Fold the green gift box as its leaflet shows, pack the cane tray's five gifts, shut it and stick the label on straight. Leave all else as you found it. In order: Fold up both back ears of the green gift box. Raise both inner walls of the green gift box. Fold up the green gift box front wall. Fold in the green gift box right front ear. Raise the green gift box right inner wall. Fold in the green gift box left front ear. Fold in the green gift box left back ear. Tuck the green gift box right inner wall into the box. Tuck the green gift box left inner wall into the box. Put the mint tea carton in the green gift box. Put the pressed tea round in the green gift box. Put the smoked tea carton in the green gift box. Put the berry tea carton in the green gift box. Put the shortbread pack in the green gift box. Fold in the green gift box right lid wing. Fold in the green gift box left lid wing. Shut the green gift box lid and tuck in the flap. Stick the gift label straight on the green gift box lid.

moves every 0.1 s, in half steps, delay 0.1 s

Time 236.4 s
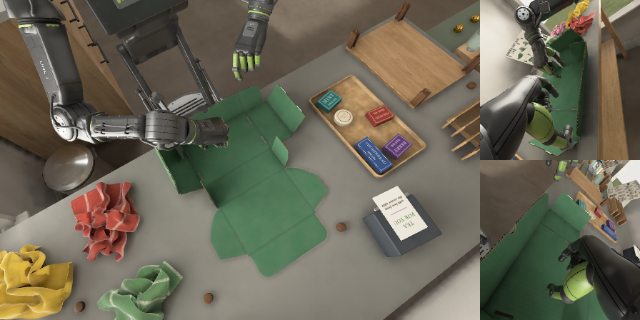C566 R472665339500600500588500548029t515516624i515578625m506543575r490540566l478540559e383639344 L495652389502597476548521585045t518492619i514409622m506457574r490460566l479461560e543603487

hold
Li500496499
Lt500503499i500497499
hold
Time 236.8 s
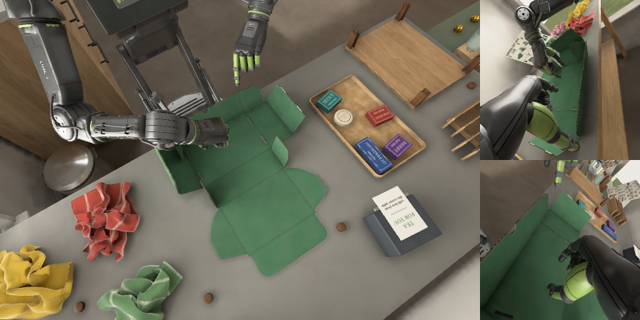C566 R472665339500600500588500548029t515516624i515578625m506543575r490540566l478540559e383639344 L495652389502597476548521585069t516510623i515396624m506457574r490460566l479461560e543603487

hold
hold
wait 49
R497530501
R497560501 L498502506500502500500t500490502i500510502
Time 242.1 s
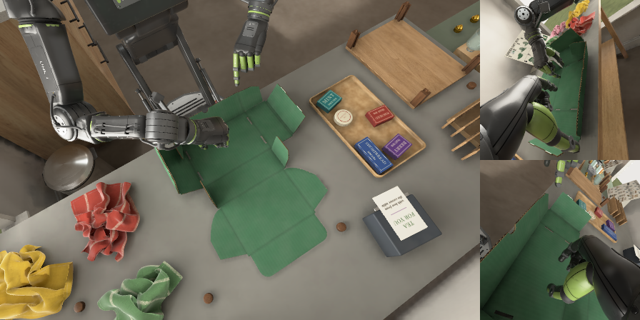C566 R472666339500600499588500548029t515516624i515578625m506543575r490540566l478540559e383639344 L495652389502597476548521585072t516512623i515394623m506457574r490460566l479461560e543603487

R496564502 L504518531500510500500t500482502i500518502
R497548501 L511538554500518500500i500517501
R496532500 L512560541t500488500i500512500
R494522498 L509576513500504500500t500489500i500512500
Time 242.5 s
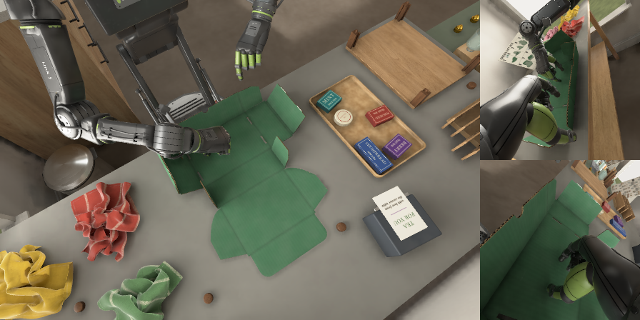C566 R472679339500600500588500548029t515516624i515578625m506543575r490540566l478540559e382643347 L497658396500597475554521581046t516496625i515412625m506457574r490460566l479461560e542596492

R492520495 L502584497t500487500i500513500
R489526495 L504578490t500488500i500512500
R489526495 L519542477t500490500i500512500
Rt499499501 L535500460t500500499i500503500
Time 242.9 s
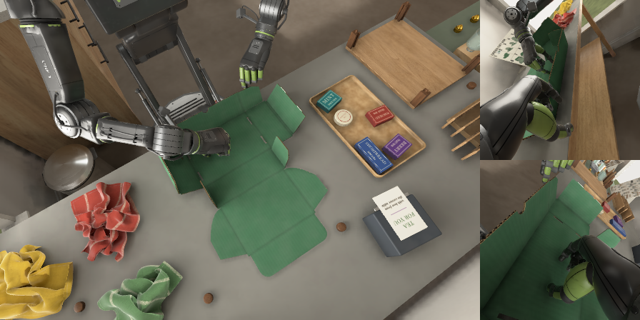C566 R471679338502600499588499548029t515517624i515578625m506543575r490540566l478540559e381643348 L498675396499597476555521581025t516482625i515426625m506457574r490460566l479461560e541604491

Ri500499501 L541480450501492498500t500489498i501514497m500500498r500499498l500500498
L540482452501484498500t501482496i502519495r500500498
L524484458500476500500t500489498i501509498
R490528496t499497501 L506486468500468500500t500504501i499492502m500500501r500500501l500500501
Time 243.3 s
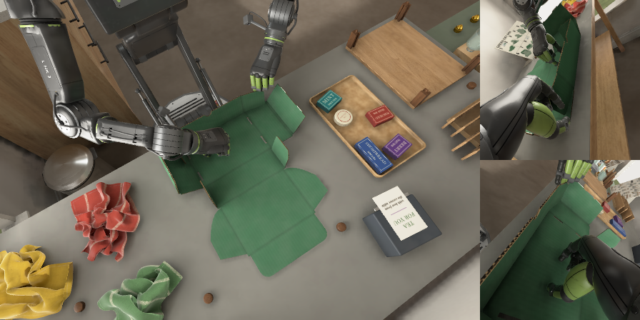C566 R471679338501600500588499548028t516517624i515579626m506543575r490540566l478540559e381643348 L506672387502597475549521585002t516468622i517444622m506457572r490460564l479461558e542608486

Ri500498500 L489490476500464500500t499527503i498468504m500500502
L478490479500462500500t499512502i498483503
L470490481498462499500t499516501i499477500l500500501
Rt499496500 L461490483499462497500t500516499i500474497
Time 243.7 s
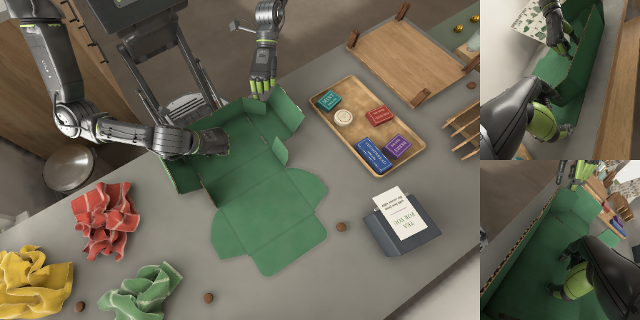C566 R471679338501600499588499548028t516517625i515578626m506543575r490540566l478540559e381643348 L504670382507597477525521595029t515484625i515424626m506457574r490460566l479461559e537618485

R490528496t498496500 L456492484501462498500t500516500i500472497
L452492486500462500500t500500499i500489498
Rt498496500 L450496490498464499500t500501500i501494499
L448498489497464498500t500495500i501505501e420578466
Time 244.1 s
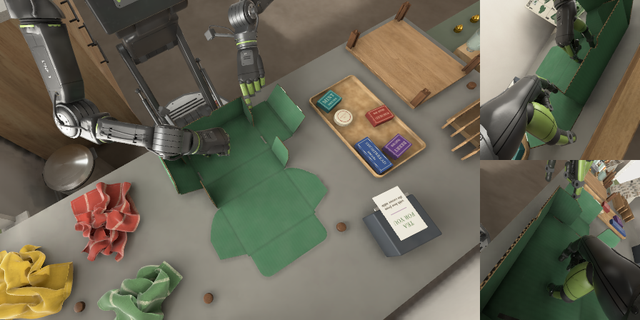C566 R471679338501600500588499548029t516517624i515578625m506543575r490540566l478540559e381643348 L495668380514597479497521598052t515496624i514401624m506457574r490460566l478461560e525637481

Rt498495501i500498500 L447500483497470498500i500511502e419570460
L447500479497478498500t501491500i501514502m500500499r500500499l500500499e421558460
L458500476497488498500t501481499i501521501m500500497r500500497l501500498e444540465
Ri500497500 L476498475t501477497i502522499l501500497
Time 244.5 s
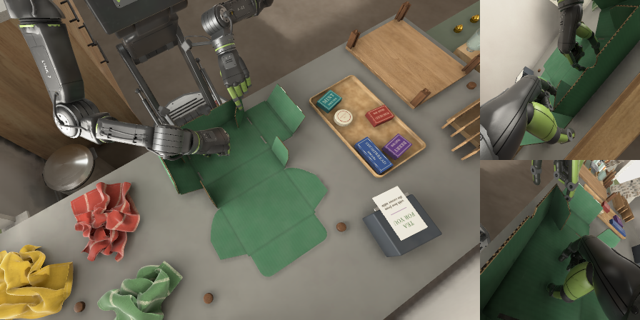C566 R471679338501600499588499548029t515517624i515578625m506543575r490540566l478540559e381643348 L485668377519596479477525594041t515490625i514412626m506457573r490460565l478461559e508652474

L486500481498500499500t502473494i503527496m500500497r500500497
Rt498494500 L487502487t502477494i503523495m500500497r500500497l501500497
L488502490t502475492i503525492m500500497r500500497
L489500491t501482495i501515495m500500497r500500497l500499498
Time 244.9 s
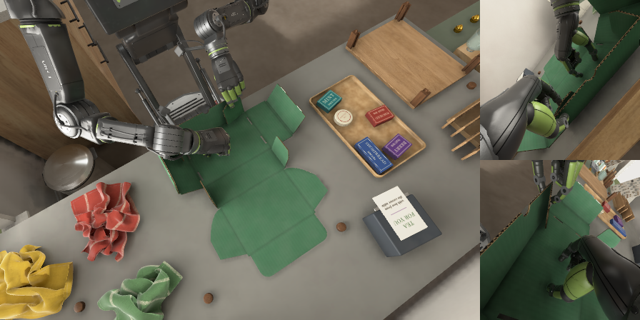C566 R472679339501600499588499548029t515516624i515578625m506543575r490540566l478540559e382643348 L482668373520596478477526594000t516462620i518442622m506457569r491460561l479461555e503655469

L490500494t500490498i500507498m500500497r500500497l500500498
Lt502487496i501510497m500500497l500500498
Lt503485495i502512496m500500497r499499498l500499498
Rt498495501 Lt503484495i502514495
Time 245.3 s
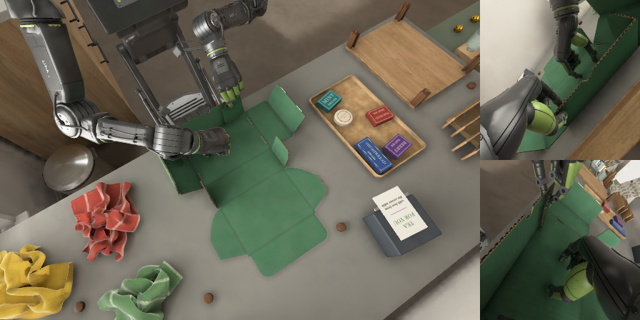C566 R472679339502600499588499548029t515516624i515577625m506543575r490540566l478540559e382643348 L481668373520596478476526594000t515460621i516441623m506457565r490460558l479460553e502656468

Ri500499500 L499500497502504501500t502489497i501510497r500499499
L519494507506514502500t501497499i501504499m500500501r501500500l500501500
L540484516511524502500t499502500i500499500r501501501
L551474513512528500500t497505500i500497500r500501501l500501501
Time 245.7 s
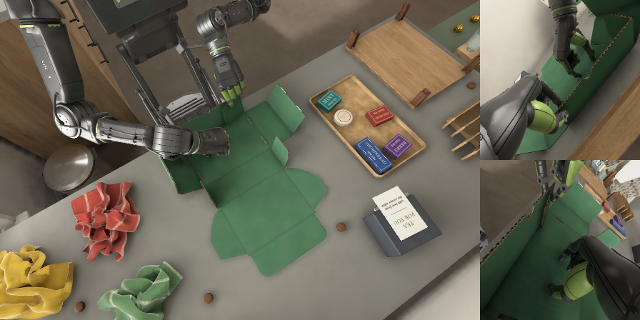C566 R471679338501600499588499548028t515517624i515578625m506543575r490540566l478540559e382643348 L483667375518596479483524596000t518459622i516440624m506457564r491459557l479460552e505654469

L545470507512532500500t497506500i500495500
Rt497493500 L541468502512536500500t498524501i500480501m500500502r500500502l501500503
L538468500512536500500t499532501i500474501r499499505l501500503
L535470501511534502500t500524502i499482501m500500506l501501503
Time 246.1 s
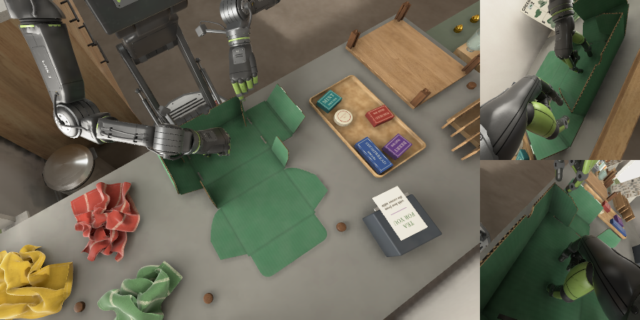C566 R472679339501600499588500548029t515516624i515577625m506543575r490540566l478540559e382643347 L492661377514598484507516599018t515475623i516427625m506457566r491460559l479461554e523642471

L535470496509534501500t500495501i499504500m500500508r499500506l500500505
L536480469508534498500t500487500i499513500
L535490437507536497500t500487500i500512500
Ri500499501 L534496420504538498500t501497500i501503500
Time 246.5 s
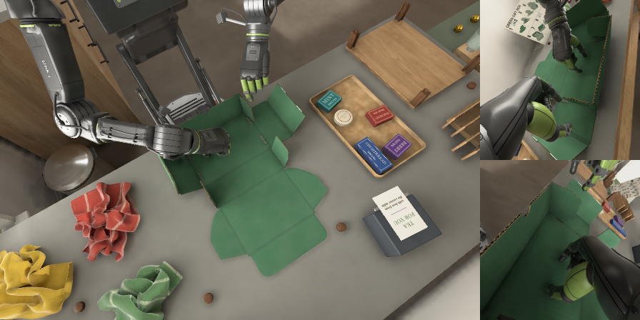C566 R472679339501600499588499548029t515516624i515577625m506543575r490540566l478540559e382643348 L500656373511599487532509594024t515480624i515425625m506457574r490460566l479461559e535630469

L533496417502538497500t501492499i501508499m500500498r500500498l500500498
Rt497494501 L534496420503536495500t500501500i500501500m499500500r501500500l501500500
L533496422503536495500t500494499i500508499m500500499r500500499l500500499
L535496423502538497500t500502500i500498500m500500501r500500501l500500501
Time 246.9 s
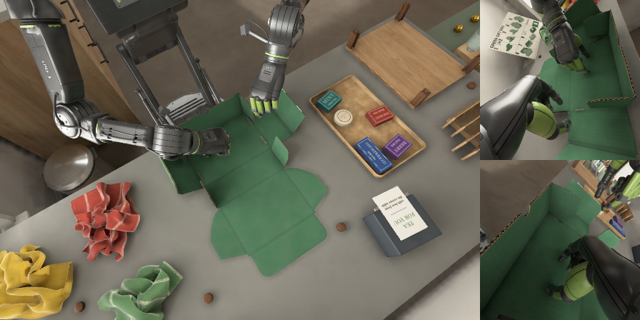C566 R472679339502600500588499548029t515516624i515577626m506543575r490540566l478540559e381643348 L507655356510599486557505582017t515476624i515430625m506457573r490460565l479461559e538627453

L533496422502538497500t500493499i500506499m500500499r500500499l500500499
L533498422503538495500t500502501i500498501m500500501r500500501l500500501
L533506426503534495500
L530532438502526497500
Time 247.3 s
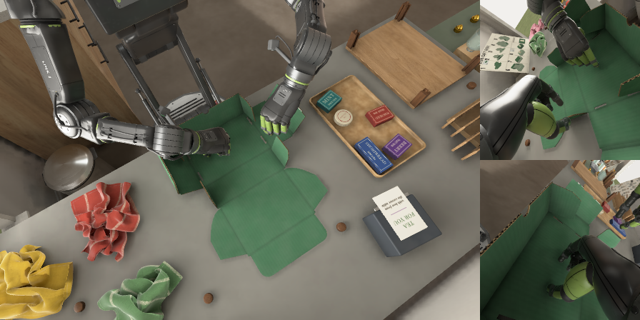C566 R472679339501600500588499548029t515516625i515577626m506543575r490540566l478540559e381643348 L515655339509599486578502563014t515474624i516432625m506457573r490460566l479461559e536624434

Ri500500499 L525558452502516497500
L521570471501508498500
Rt497493500 L515566484
L509542494
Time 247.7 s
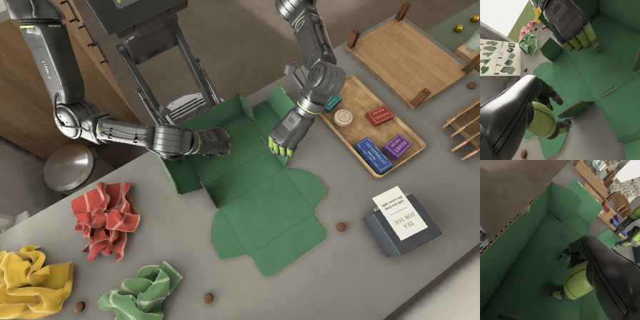C566 R472679338500600499588500548029t516516625i515577625m506543575r490540566l478540559e382643347 L520667331508599486584500554017t515476625i516430626m506457574r490460566l478461560e531623421

L501514498
Rt496493500i500500501
Lt500493500i500505500
hold
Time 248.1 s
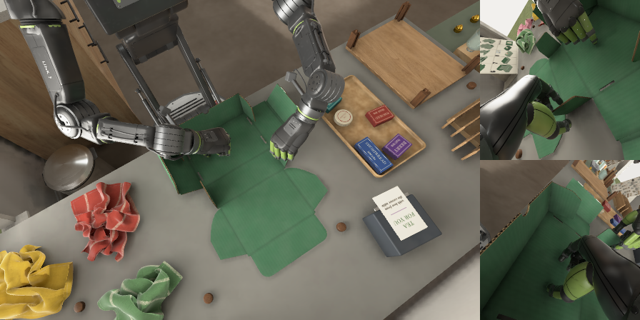C566 R472679338501600499588500548029t516516624i515577625m506543575r490540566l478540559e382643347 L520671330509599486584500554017t515476625i516430626m506457574r490460566l478461560e529624421

Ri500501501 Lt500493500i500506500
Lt500495500i500506500
Rt495493500 Lt500495500i500506500
Lt499495500i500506500
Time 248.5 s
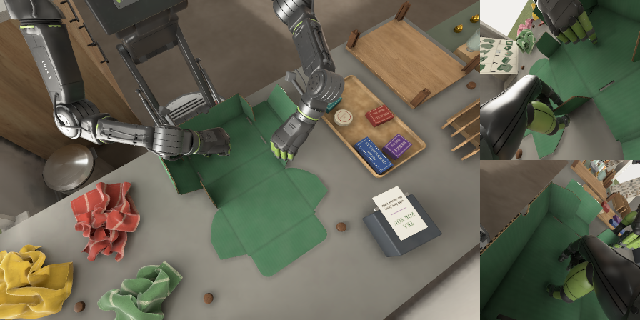C566 R472679338501600500588499548029t516516624i515577626m506543575r490540566l478540559e381643348 L520671330509599486584500554005t515468625i516438626m506457574r490460566l478461560e529624421

Lt500494500i501506500
Lt500494500i501506500
Ri500502500 Lt500494500i501507500
Lt500496499i500504499
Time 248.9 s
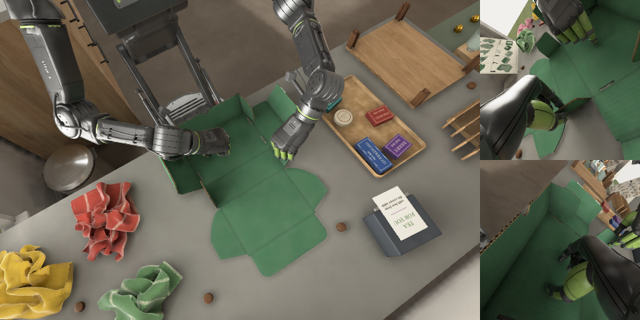C566 R472679338502600500588499548029t516516624i515577626m506543575r490540566l478540559e381643348 L520671330509599486584500554000t515461625i516444626m506457574r490460566l478461560e529624421

Lt501489496i502511496m500500498r500500498l501500498
Ri499502500 Lt502482492i503518492m500500497r500500497
Rt494493500 Lt502478490i504522489m500500497l501500497
Lt502479491i504522490m500500497r500500497l501500497
Rt495492500 Lm500500497r500500497
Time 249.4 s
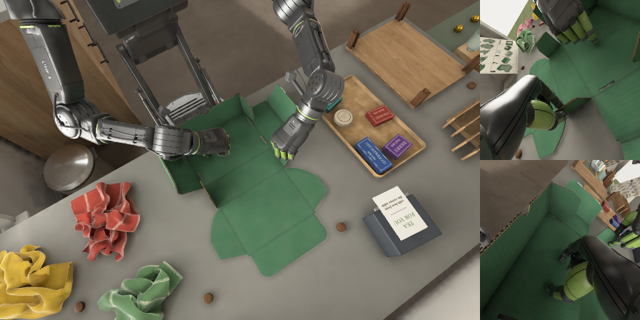C566 R471679338501600500588499548029t515516624i515578625m506543575r490540566l478540559e381643348 L520671330509599486584500554000t515459624i516446626m506457572r490460564l479461558e529624421

Rt495492500 Lm500500497r500500497l500500498
Lm500500497r500500497l500500498
hold
Lm500500497r500499497l500499498
Ri501502500 L499496502
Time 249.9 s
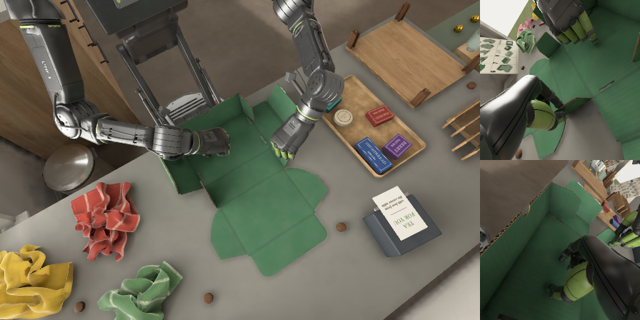C566 R471679338501600500588499548029t515516624i515578625m506543575r490540566l478540559e381643348 L520671330509599486584501554000t515459624i516446626m506457567r490460560l479461554e529625421

L488484511m500500497r500499498l500499498
L475474524
Ri500501501 L469472535m500499498r500499499l500499499
L467476541
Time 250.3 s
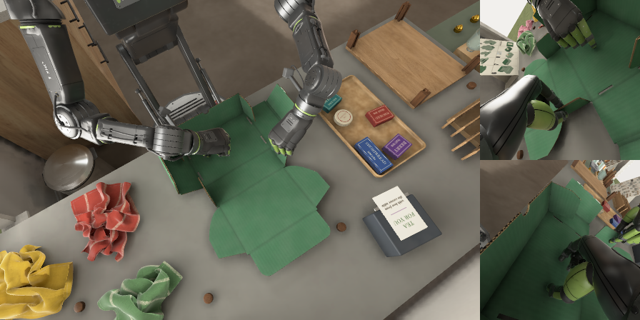C566 R472679338501600500588499548029t516516624i516578625m506543575r490540566l478540559e381643348 L518668332509599485584500554000t515459624i516446626m507457564r490459557l479460552e531625424

Rt498500501i499498501m500500499 L465482544498500499500
Rt499507500i499494500m500500497r500500498l501500498 L465492544495502497500m500499499r499499499l500499499
Rt500511499i500490499r500500497 L469500542488502493500
Rt500509499i500491499m500500497l501500497 L473506535482500487500
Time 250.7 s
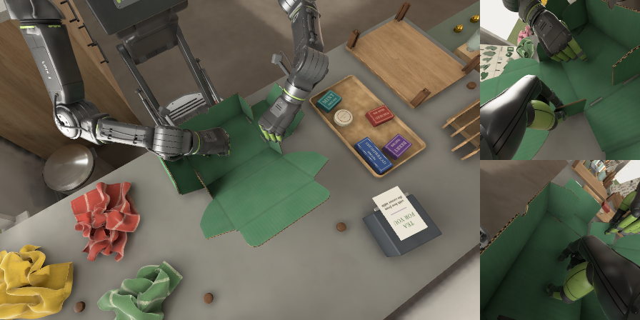C566 R471679338501600500588499548029t516517624i516578626m507543573r490540565l479540558e381643348 L512665342512598482584500554000t513459624i516446626m506455563r490458556l478458551e534628437

Rt500506499i500493499m500500497r500500497 L476510530476500482500
Rt499504500i500495500m500500497r500500497l500500498 L477514528471502482500
Rt499503500i500497500m500500497l500500498 L478516527470502481500t505480491r500499500
Rt499502500m500501498r500501499l500501499 L480520525471502479500
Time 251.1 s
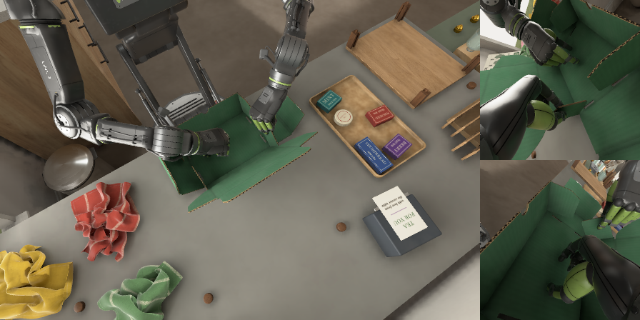C566 R471679338502600500587499548028t516517624i516577625m507543569r490540561l479540556e381643348 L508666347524590463584500555000t513459624i516446626m507455562r490458556l478458551e535631450

Rt499501500i500498500m500501500 L481522523471500479500
Rm500500502r500501501l500500501 L483522520472500480500
Rt499500500i500499500r500500502l500499502 L487516513484502488500
Rm500500502 L492508505495502497500
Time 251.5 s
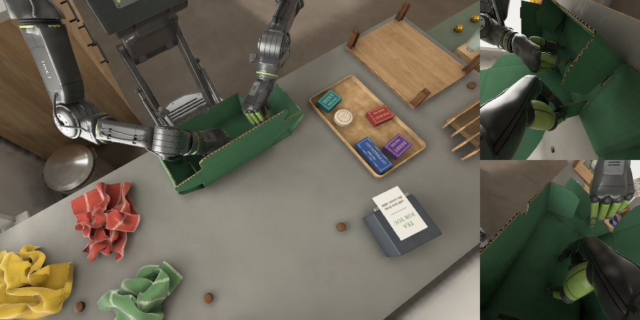C566 R471679338502600500588499548028t516517624i516577625m507544569r490541561l479540555e381643348 L506668351535576446584500555000t514458624i516446626m507455562r490457556l478458551e532635459

Rm500500502r500500502 Lt505480492
Rt499501500i499498500l500500501
Rt499503500i500497500 L497506501
Ri500496500m500500499r500500499l501500499 L496510507502498501500
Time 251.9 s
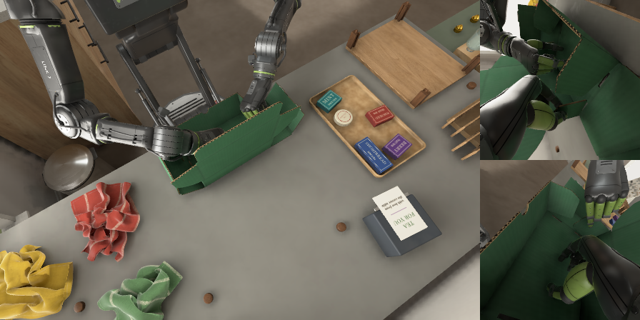C566 R471679338502600500588499548028t516517624i516577625m507544571r490541564l478539557e381643348 L505669351536574443584501554000t514459624i516447626m507455562r490457556l478458551e532635461

Rm500500498r500500498 L495514511502496501500
hold
Rm500500498 L498508503503498499500
L497506501
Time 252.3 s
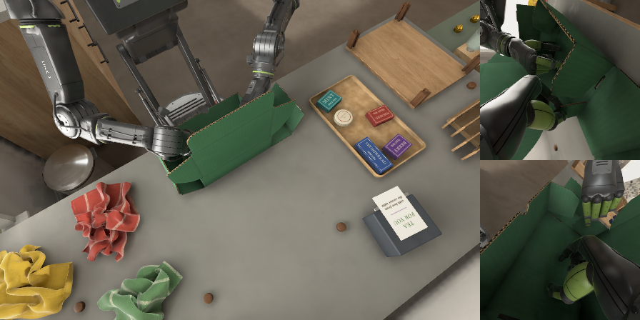C566 R471679338502600500588499548028t516517624i516577625m507544570r490541562l479539556e381643348 L505670352537574444583501556000t514459624i516447626m507455562r490457556l478458551e531636462

hold
Lt506480491
R492522497501504503500
R494494498497516501500
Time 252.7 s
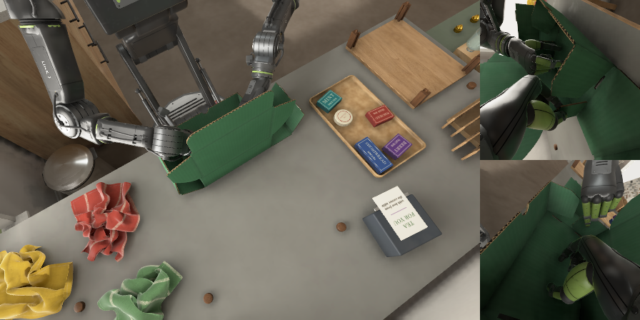C566 R471679338502600500588499548028t516517623i516577625m507544569r490541562l479539556e381643348 L505670352538574444583500556000t514459624i516447626m507455562r490457556l478458551e531636462

R494460498494528498500
R500428500492534495500t499497501i499502500m500500506r500499503l500499502
R500418504492534495500
R501424510493534493500
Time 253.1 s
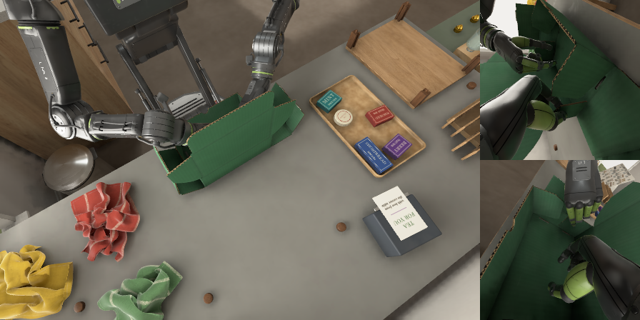C566 R471670338503600495596498529026t515518624i515576625m507543572r491540563l479539557e378643348 L505670352538574444583500556000t515459624i516447625m507455562r490457556l478458551e531636463

R502432520494534494500t500499500r500500502l500500502e505508510
R502450539493534496500
R501466558492532495500
R500478571492532495500
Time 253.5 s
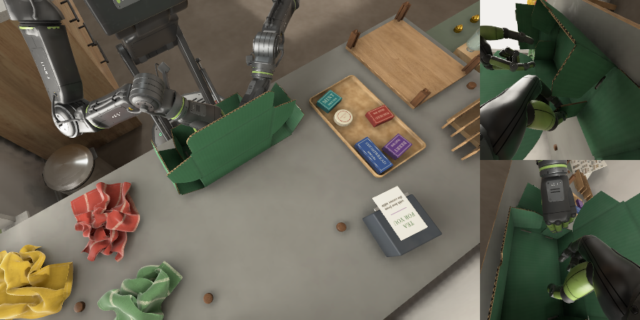C566 R471657343506599489600495504029t515516624i515578625m507544575r491540566l479538559e378645350 L505670352538574444583500556000t515459624i516447625m507455562r490457556l478458551e531636463

R499484577493534496500
R498488582494534494500
R499492580493534493500
R499510568492530495500
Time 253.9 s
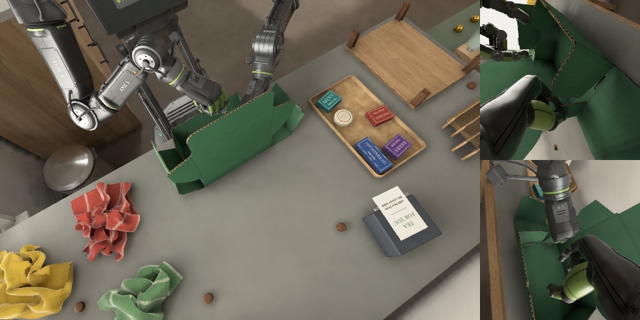C566 R471654360507598483597489480029t515516624i515578625m507544575r491540566l479539559e382651359 L505670352538574444583500556000t514459624i516447626m507455562r490457556l478458551e531636463

R502530553493522496500
R502552527497512498500
R502562504
R508544484
